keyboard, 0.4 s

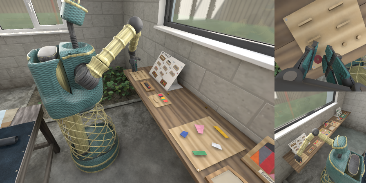R -21 677 1428, 15 99 -6, -38 0 -92, 23. Base. Camera 733, 1 57 82, 100 -1 0

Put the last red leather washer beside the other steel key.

> d21 r30 s45 k5 e8 l2 x6
